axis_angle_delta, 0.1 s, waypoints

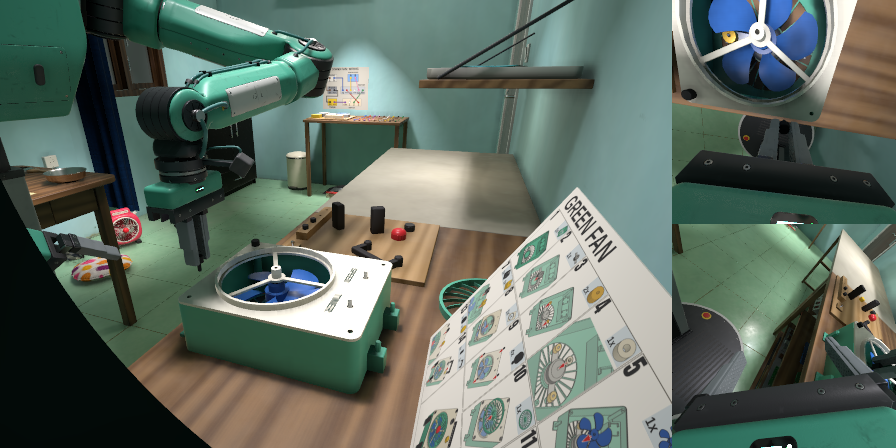R 268 -3 863, -13 81 -57, 60 52 61, 110. L 421 93 896, 1 0 -100, 17 -99 0, 14. Base. Camera 864 -255 1153, -46 81 -37, 87 49 -1

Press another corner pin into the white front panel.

right position: 0.0 0.0 0.0; rotation: 0.76 -0.65 0.08 0.2
left position: 1.6 -3.4 -0.4; rotation: -0.30 0.62 -0.73 0.5; gripper: 0.0
base: 0.0 0.0 0.0
